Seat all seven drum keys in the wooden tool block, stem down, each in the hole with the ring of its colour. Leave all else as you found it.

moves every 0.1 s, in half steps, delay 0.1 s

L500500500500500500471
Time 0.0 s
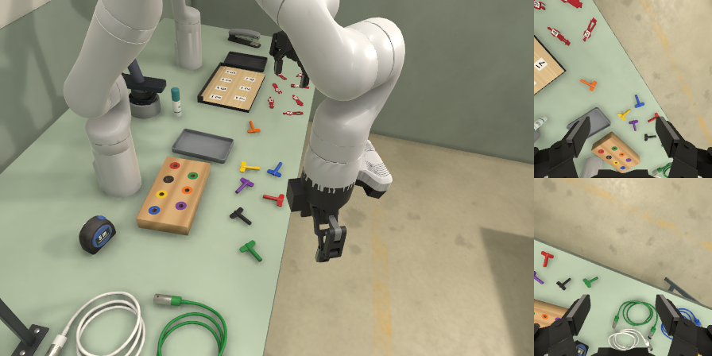C545 R528619341504600500521500402086e473515395 L523618465500600493570495428085e474518528

R497500495498500498500 L493500493501506496500
R494500489493500495500 L483500482504514491500
R488498479490500490500 L467500469507524485500
R485498475486500487500 L461500460511534478500
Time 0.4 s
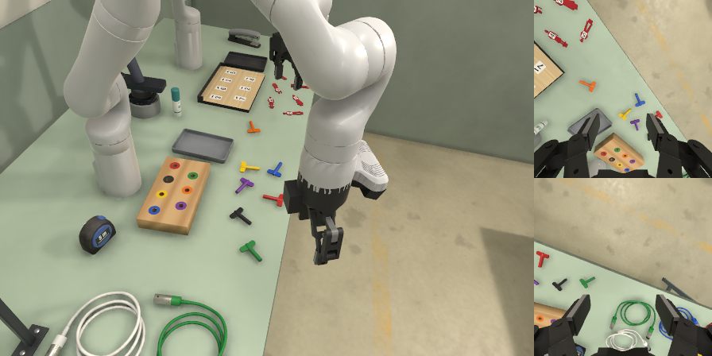C545 R526619338508600496521495402086e470513396 L520618461505600496562493421056e470517526

R480500467483502484500 L451502449513540474500
R480500465479500482500 L446508444514544472500
R479498463479500482500 L444524444514548470500
R479498463481502482500 L444542444513548468500
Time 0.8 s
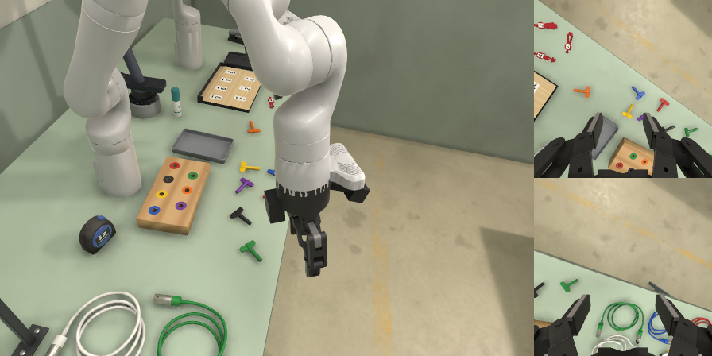C545 R522619331520596483519479404086e461507398 L509620450525597500531492405056e459519518

R478502465481502482500 L445570446512544470500
R478504465481502482500 L451592449511540474500
R480506469483500484500 L463602462510532480500e447546438
R483510474484500487500 L473602474505522485500
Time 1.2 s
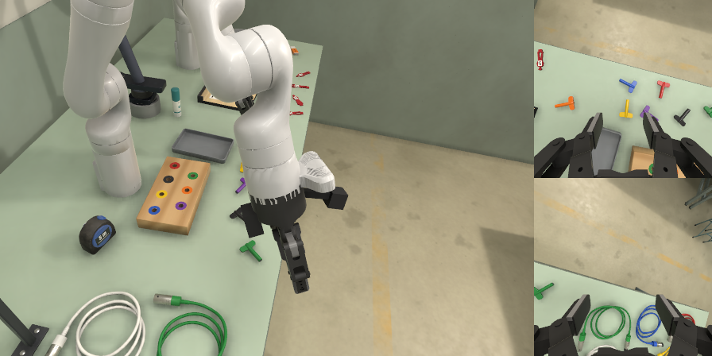C545 R518620324531591472514466407086e454505399 L499636440541591499503497400056e450524509

R488514479488500489500 L485590485502512490500
R491512484489500492500 L491576492501508494500
R492512488493502495500 L497554495
R495512495 L500540502
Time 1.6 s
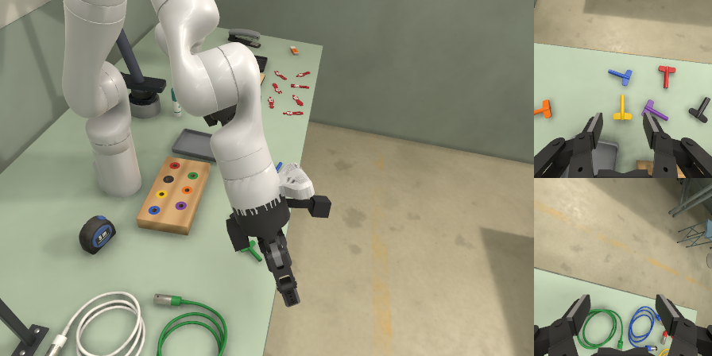C545 R516623319537585464511457410085e450504397 L496655437547588497494500400056e443535498

R496510497498500498500 L502520500
hold
L500500500
hold
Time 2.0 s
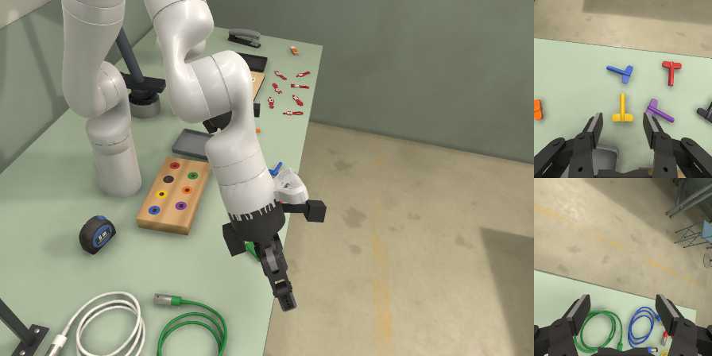C545 R515624319538585463511456411086e449504395 L496658437547588497494500400056e443536497

hold
L500512500
L500528500
L500542502
L500542502
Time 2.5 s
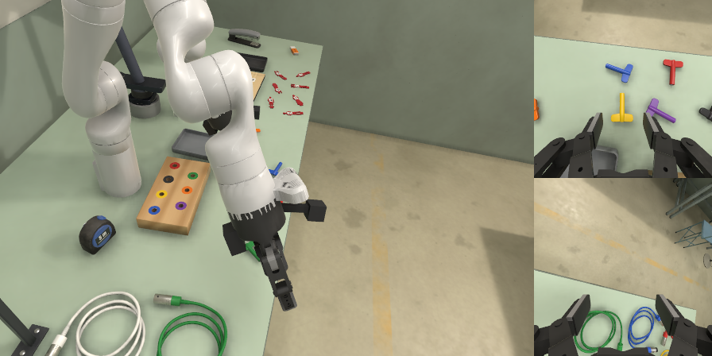C545 R515624319538585463511456411085e449504395 L496662437547588497494500400056e443539495

L498538502
L500530502
L500518500
L500510500
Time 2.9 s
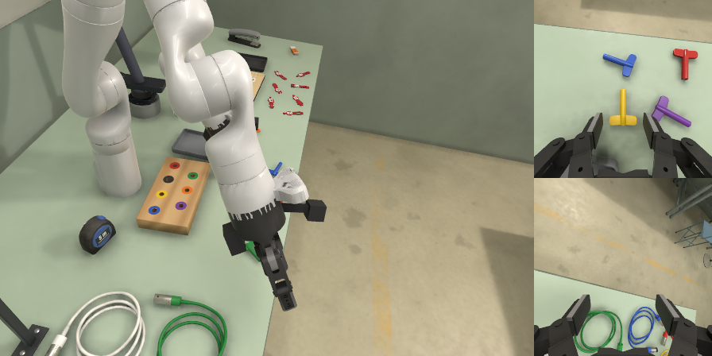C545 R515624319538585463511456411085e449504395 L496669437547588497494500400056e443542492

hold
L500504500500500500477
hold
hold
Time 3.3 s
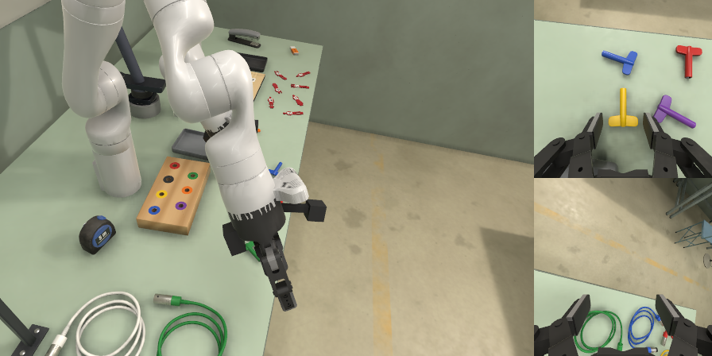C545 R515624319538585463511456411085e449504395 L496671437547588497494500400051e443543492

hold
hold
hold
L498476498500500502500
L495452495499498506490
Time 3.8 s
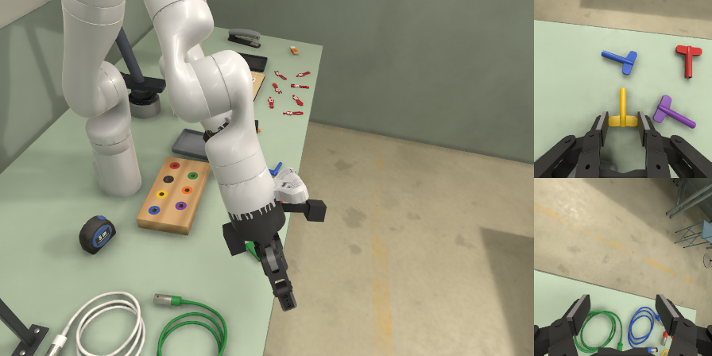C545 R515624319538585463511456411085e449504395 L496671437547588497494500400041e443543492

L481434484494492519500
L464438476491486533500e560462538
L454444466487484542500e570472536
L449458461486482550500e580486530
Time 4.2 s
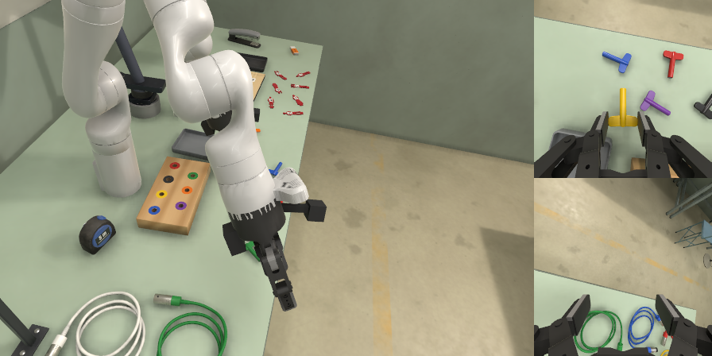C545 R515624319538585463511456411085e449504395 L492659434535593495499495400041e450535498

L449470461485482552500
L449472461484482552500
L447478461484482552500
L447486461485482552500
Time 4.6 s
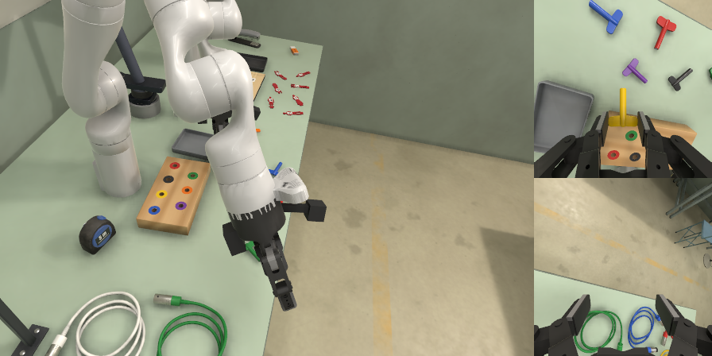C545 R515624319538585463511456411085e449504395 L479650424497599485519486403041e470534505

L447490461485482552500
L447492459484482552500
L449494459484480552500
L449498461484480552500
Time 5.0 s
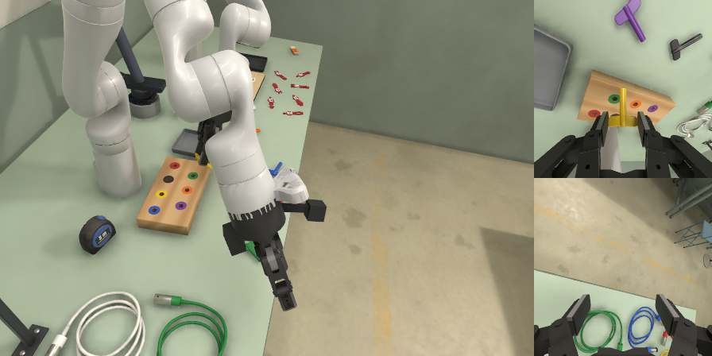C545 R515624319538585463511456411085e449504395 L469648417468591473535485407041e482539507

L449500461484480552500
L451502462484482552500
L454504464484482548500
L460504467485484542500
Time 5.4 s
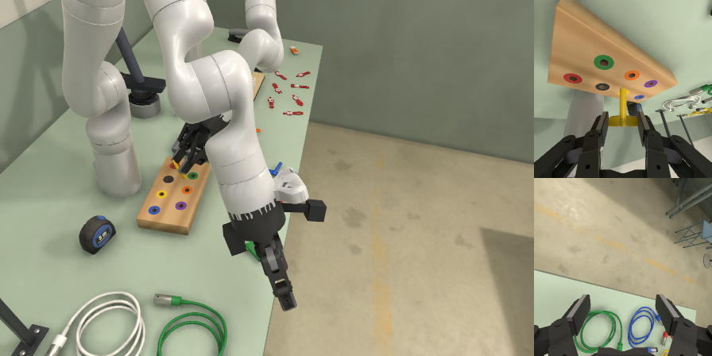C545 R515624319538585463511456411085e449504395 L458647408443570458552491415041e498551509

L465506473489486535500
L475510481493490527500
L486516489495494517500
L496520497
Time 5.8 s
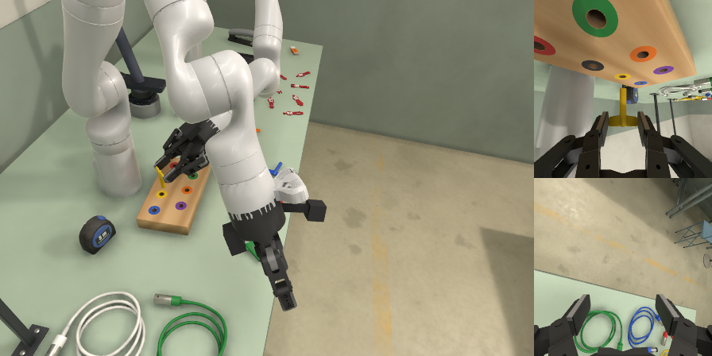C545 R515624319538585463511456411085e449504395 L450649402432550447561499421041e510566511

L498514500
hold
L500500500
hold
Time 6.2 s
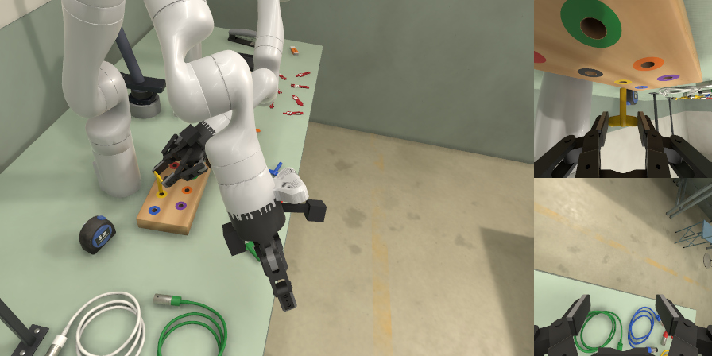C545 R515624319538585463511456411085e449504395 L450651401431547445562500422041e512570511

hold
L500504500
L500506500
L500510500
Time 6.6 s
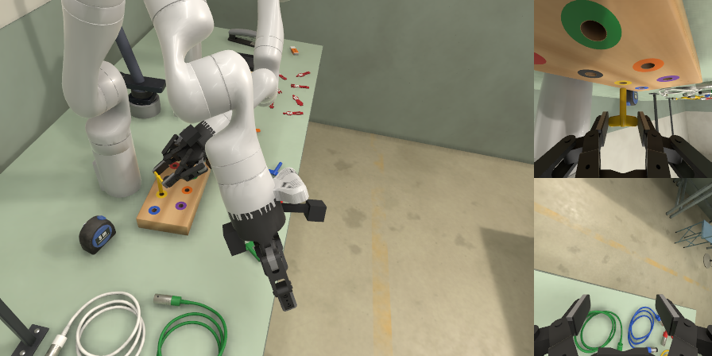C545 R515624319538585463511456411085e449504395 L450652402431547445562500422041e512571511

L500510500
L502510500
L502510500
L500512500
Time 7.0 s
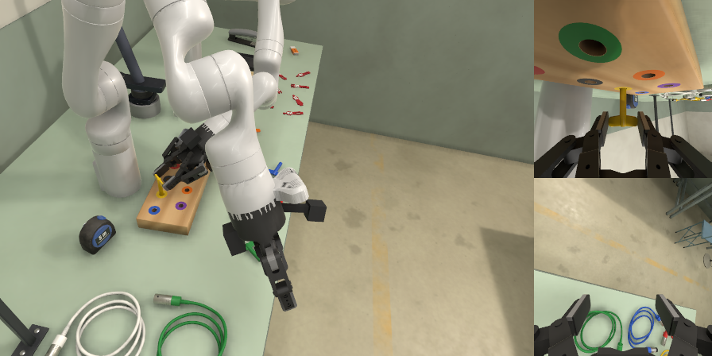C545 R515624319538585463511456411085e449504395 L450654402431547445562500422041e512572510

L500512500
L500510500
L500510500e499504496
L500512500e499504496
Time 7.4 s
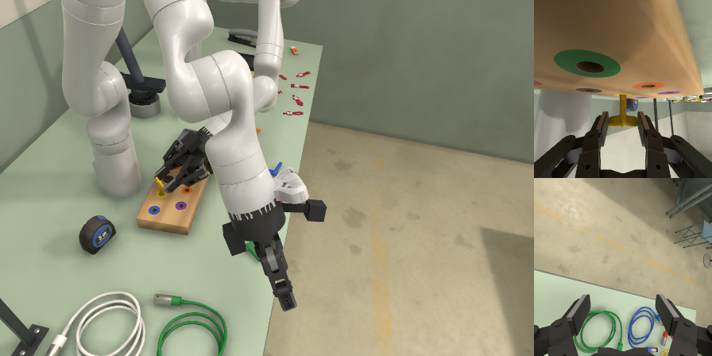C545 R515624319538585463511456411085e449504395 L450657402431547445562500422041e513574510

L500512500e500508498
L500512500e500508498
L500510500
L500508500
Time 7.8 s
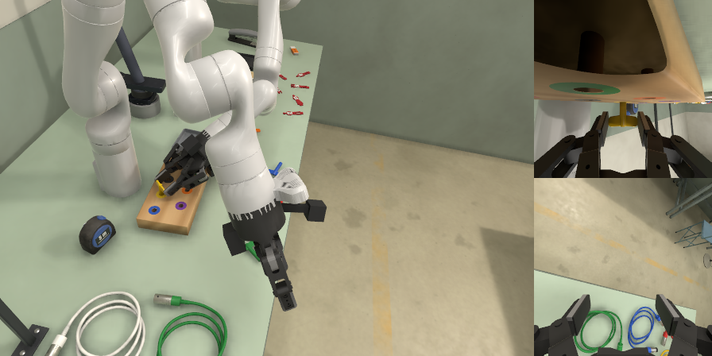C545 R515624319538585463511456411085e449504395 L450659402431547445562500422041e512576509

L500506500
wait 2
L500502502500500500510
L500502502500500500509
hold
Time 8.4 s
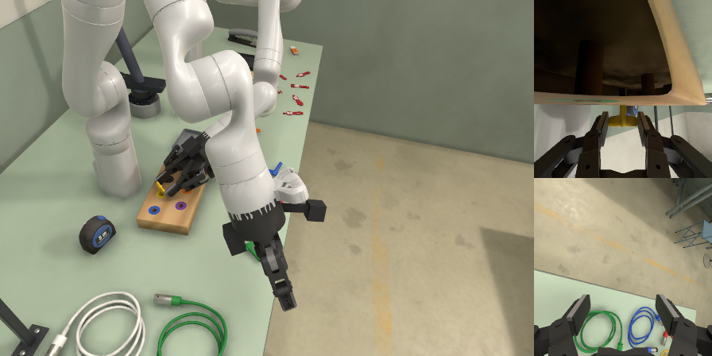C545 R515624319538585463511456411085e449504395 L450660402431547445562500422041e513577509

hold
hold
L500498498
L500486498
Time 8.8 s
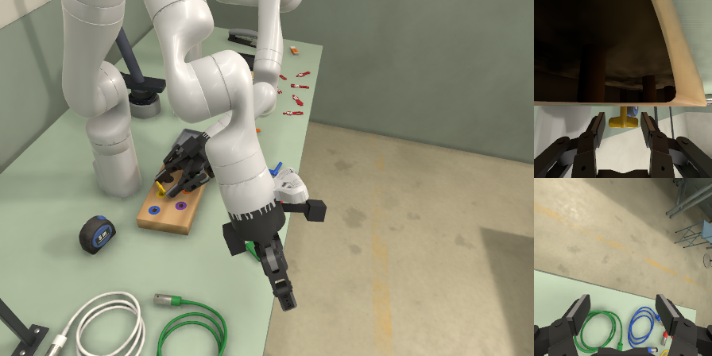C545 R515624319538585463511456411085e449504395 L450660402431547445562500422050e513577509

L500462500
L506454499500504492500
L521466496498514477500
L529484496499522465500
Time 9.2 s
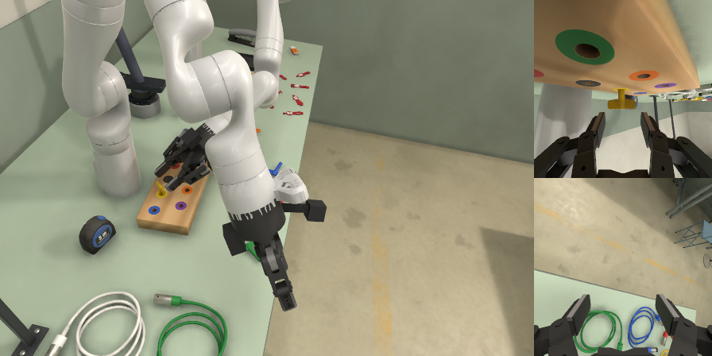C545 R515624319538585463511456411085e449504395 L452653401432552448559495419050e509568509

L536494493500528457500
L540500492499532453506
L542502494500532451500
L544502493500530451500
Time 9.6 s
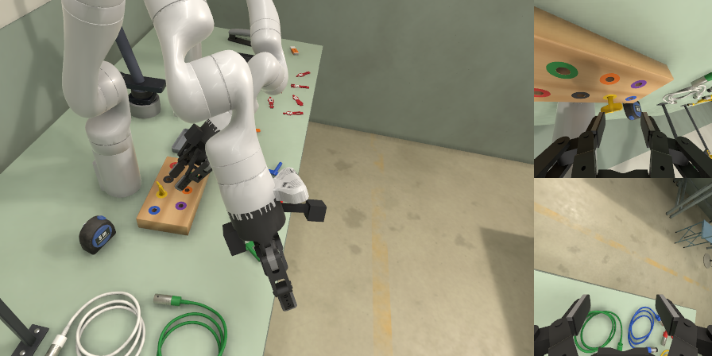C545 R515624319538585463511456411085e449504395 L459652400442570460538480410050e500562504

L542500492500530451500
L544502493500532449500
L542502492500532449500
L544502493500530451500
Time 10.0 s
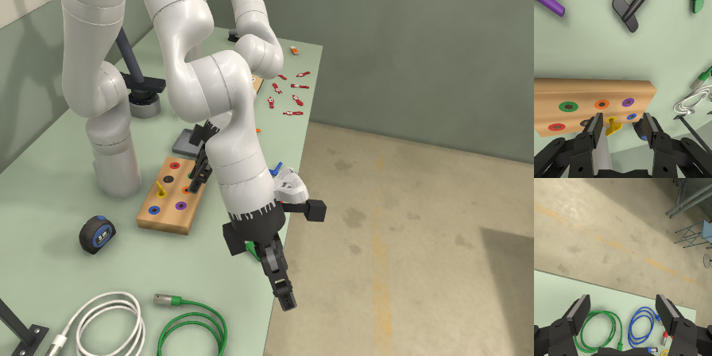C545 R515624319538585463511456411085e449504395 L469653399463588471507471405056e487558497

L544502493498530451500
L545504491498530449500
L543504490500532449500
L545504491500532451500
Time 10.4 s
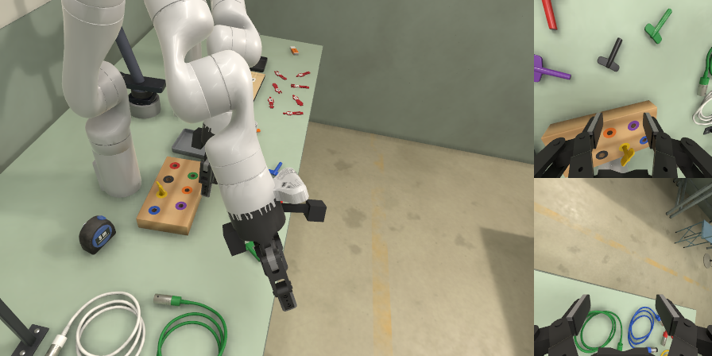C545 R515624319538585463511456411085e449504395 L480653397495597476470475408056e473554492

L547506491498530451500
L542508492500528451500
L536508493499526455500e440484492
L532506492497524463500e448486494
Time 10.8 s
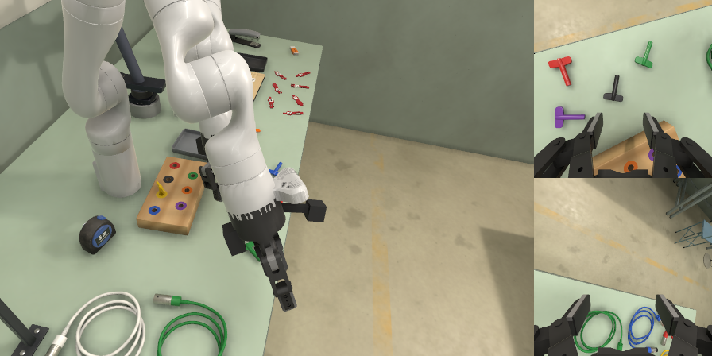C545 R515624319538585463511456411085e449504395 L489654396520594474447488416056e465552490

L527510495500520469500e460494494
L519514498500514478500
L509518498498508487500
L504516501499502494500
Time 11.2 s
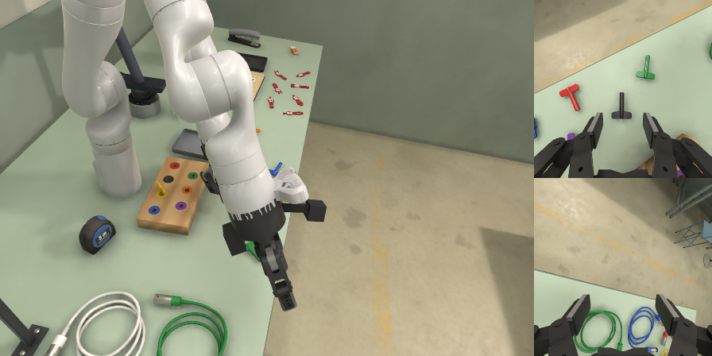C545 R515624319538585463511456411085e449504395 L494657394534589469435499424056e456550489

L500510502
hold
hold
hold
L500518500
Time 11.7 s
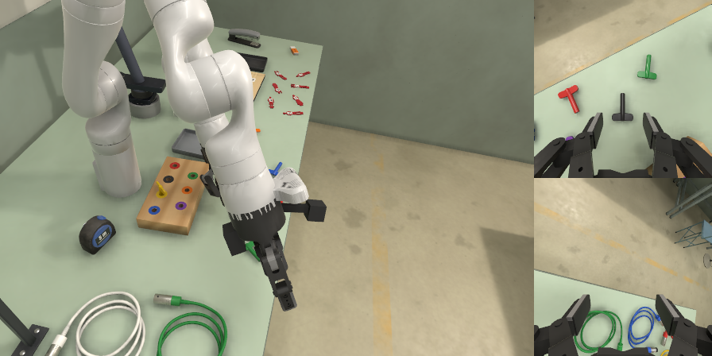C545 R515624319538585463511456411085e449504395 L494658395535588469435500424056e455551488

L502536500
L502548502
L502538498
L498530498
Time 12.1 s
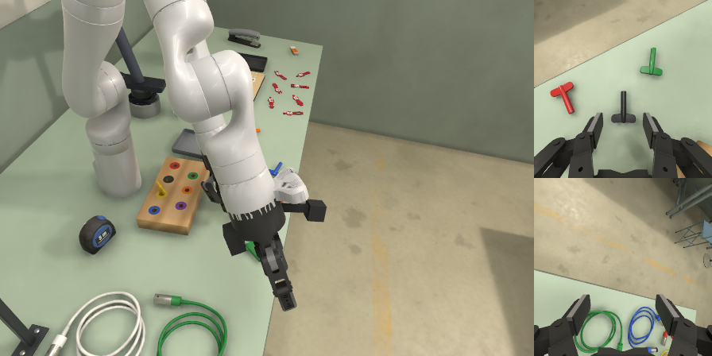C545 R515624319538585463511456411085e449504395 L494665395535589470435500424056e456554486

L498526502
L500516500
L500508500
hold
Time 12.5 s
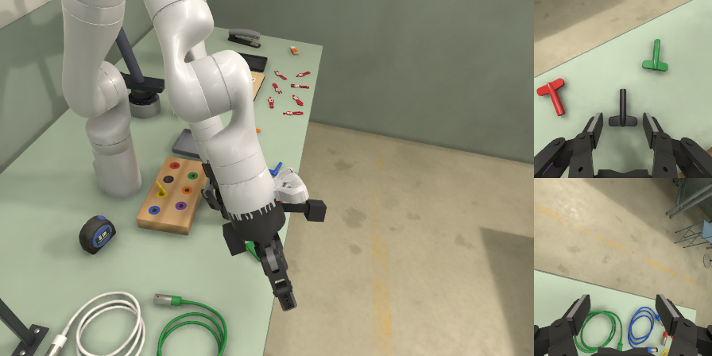C545 R515624319538585463511456411085e449504395 L494670395535588469435500424056e455557485

L500502500500500500477
hold
hold
hold
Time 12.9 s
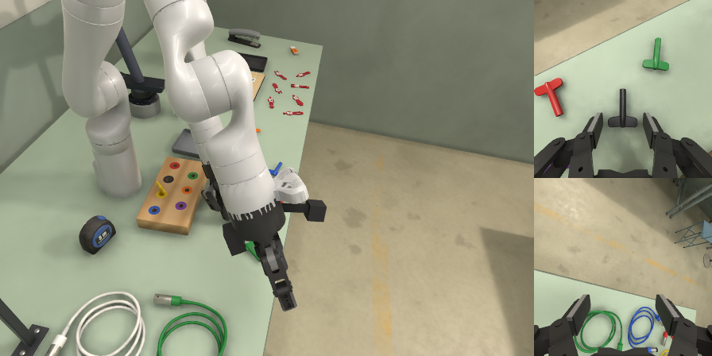C545 R515624319538585463511456411085e449504395 L494670395535588469435500424055e455557485

hold
hold
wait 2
L498478502
L495454503501498504500
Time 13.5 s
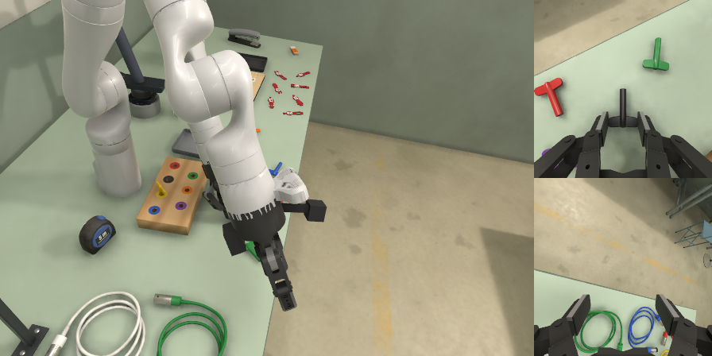C545 R515624319538585463511456411085e449504395 L494670395535588469435500424041e455557485

L485436503503492517500
L477442514506484530500
L467452520506478540500
L460458518507476546500
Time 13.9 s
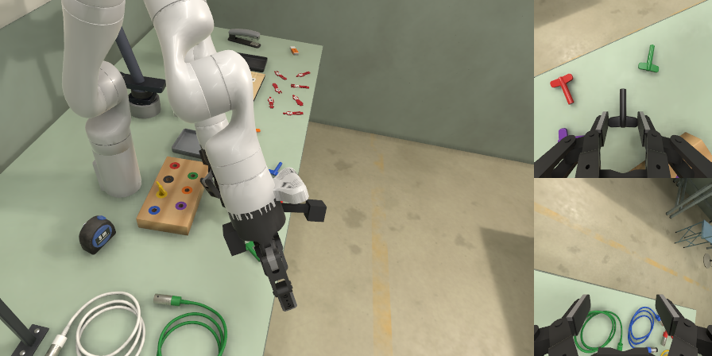C545 R515624319538585463511456411085e449504395 L491659396527592473440494420041e460552489

L457466520509476549500
L457476522509474549500
L457482520509474549500
L457484520509476549500
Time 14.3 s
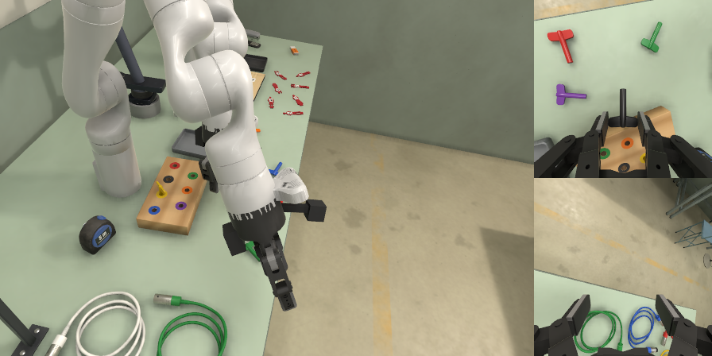C545 R515624319538585463511456411085e449504395 L482652401499598480461481410041e471553492

L457488520508476551500
L457490520506474550500
L457492520507474548500
L457496522508476551500
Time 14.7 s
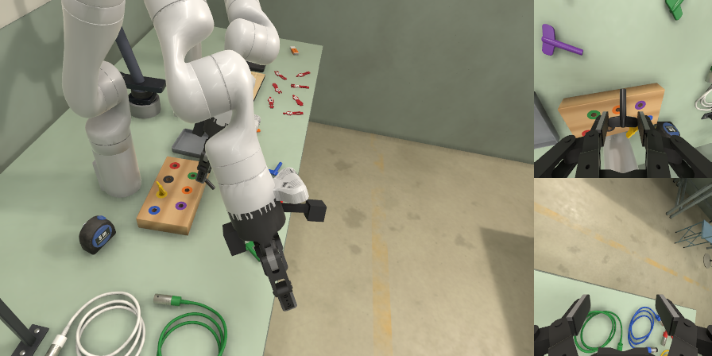C545 R515624319538585463511456411085e449504395 L471648405464591481490476403041e485558496

L457498520508476551500
L460498518507474548500
L458498518507474548500
L462500519507476548500e555524531
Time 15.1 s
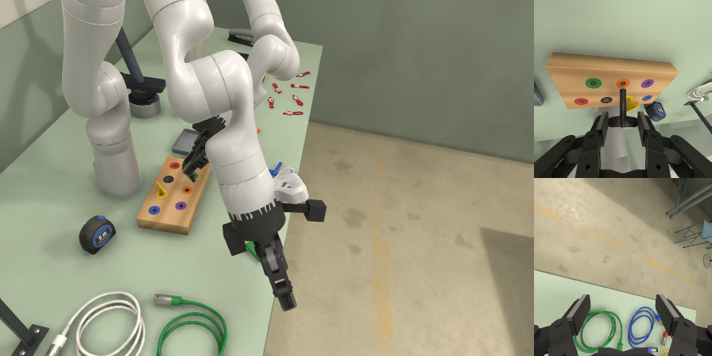C545 R515624319538585463511456411085e449504395 L463648409441577478513482403041e494561500

L464502519507478546500
L468504516506478540500
L473506513504482533500
L480510510503486525500
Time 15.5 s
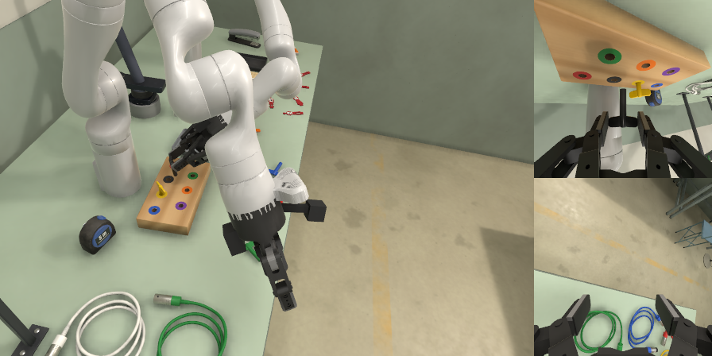C545 R515624319538585463511456411085e449504395 L455648412423556469534494406041e505567506

L489516506503492515500
L496520501
L500514500
hold
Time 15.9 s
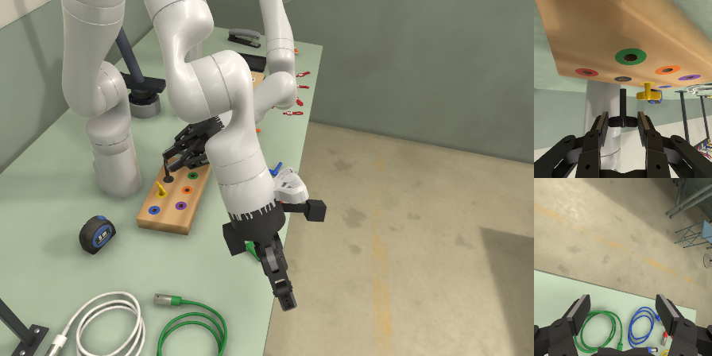C545 R515624319538585463511456411085e449504395 L452651414419547465540500408041e510572509

L500500500
hold
hold
L500504500
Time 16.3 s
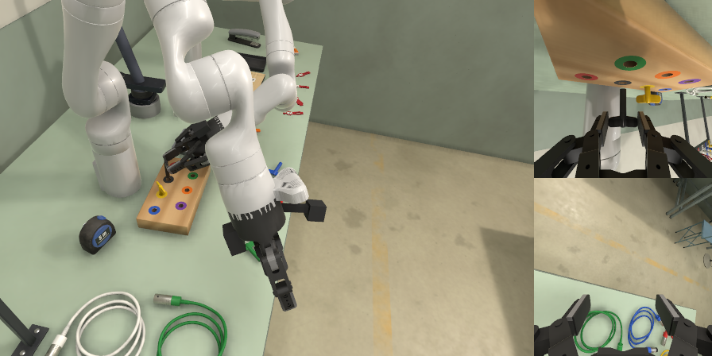C545 R515624319538585463511456411085e449504395 L452652414419547465540500408041e510572508

L502506502
L502510502
L502510500
L500512500
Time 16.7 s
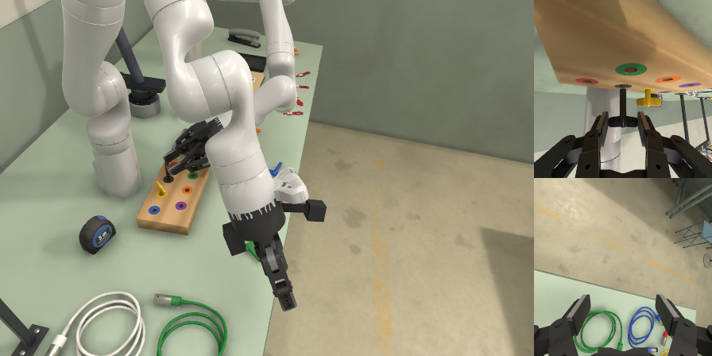C545 R515624319538585463511456411085e449504395 L452654414419547465540500408041e511574508

L498512500
L498512500
L500512500
L500510500
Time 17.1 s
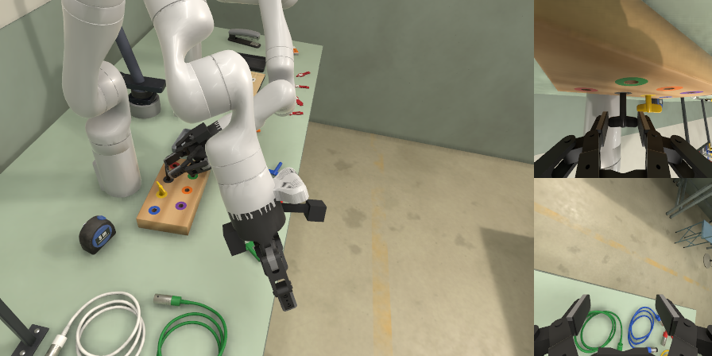C545 R515624319538585463511456411085e449504395 L452656414419547465540500408041e511576508

L500510500
L500510500
L502510500
L500510500
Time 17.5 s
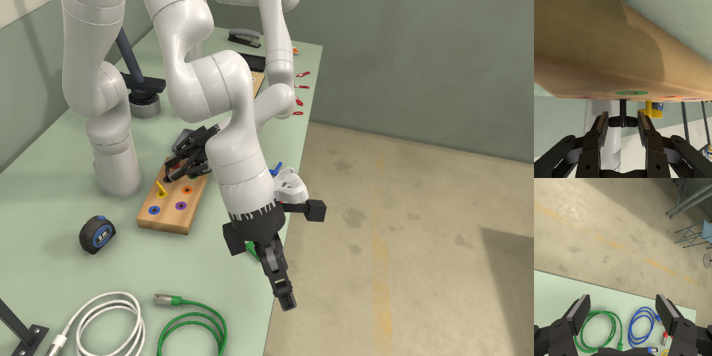C545 R515624319538585463511456411085e449504395 L452658414419547465540500408041e511577507

L500512500
L500508500
L500506500
hold
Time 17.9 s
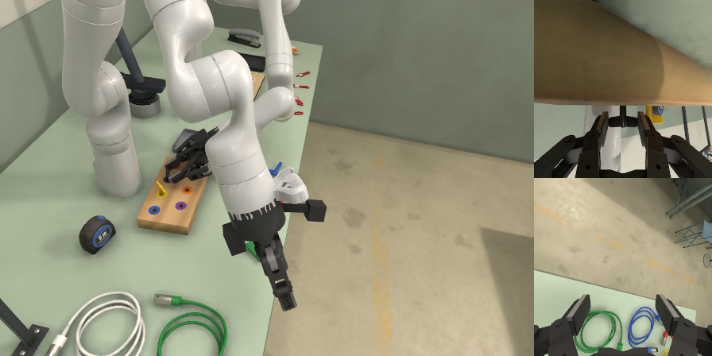C545 R515624319538585463511456411085e449504395 L452660414419547465540500408041e511578507

hold
L500502500500500500510
L500502500500500500509
hold
hold
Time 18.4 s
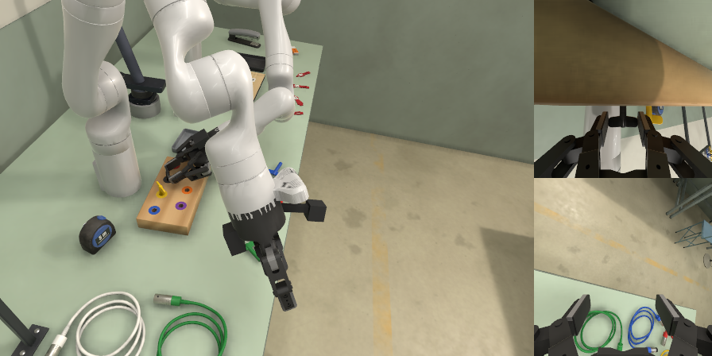C545 R515624319538585463511456411085e449504395 L452661414419547465540500408046e511579507

L500494498
L500474500
L502456498498500498500
L515460489497506485500
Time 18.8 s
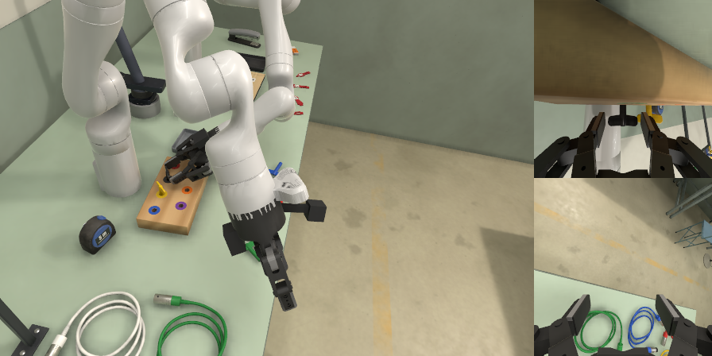C545 R515624319538585463511456411085e449504395 L452659414419547465540500408050e511578507

L525478478495514473500
L533488468491522464500
L540498463489524455506
L542502462489524453500
